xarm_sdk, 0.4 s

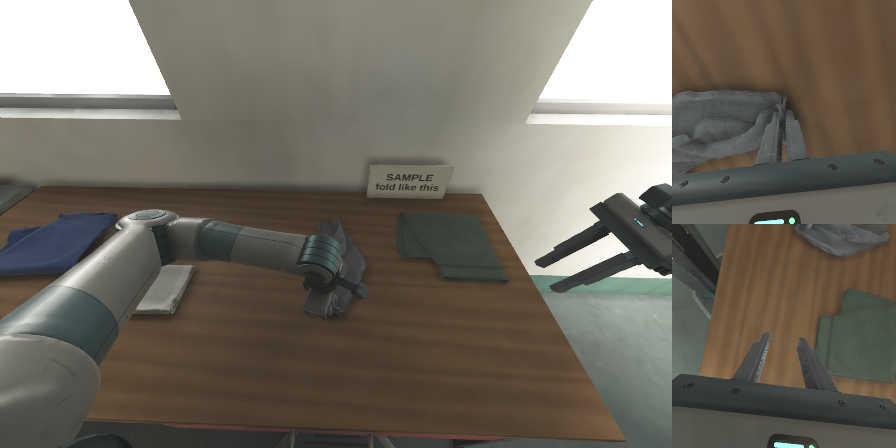R 419 -417 1020, 0 42 -91, 100 0 0, 46. L 430 32 815, 10 -3 -99, -96 27 -11, 7. Base. Head 2 46. Camera 134 0 1445, 69 3 -72, 4 -100 0
right.set_servo_cartesian([419.5, -416.9, 1020.4, -179.9, -24.9, 89.7])
right.set_gripper_position(307)
left.set_servo_cartesian([430.3, 31.8, 815.4, -173.8, -0.3, -106.0])
left.set_gripper_position(46)
base.move(0.0, 0.0, 0.0)
head.move(2.0, 46.0)

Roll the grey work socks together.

right.set_servo_cartesian([419.6, -416.9, 1020.2, -179.9, -24.9, 89.7])
left.set_servo_cartesian([428.6, 32.3, 846.0, -173.2, 0.0, -105.4])
left.set_gripper_position(47)
base.move(0.2, -0.2, 0.0)
head.move(2.2, 46.0)
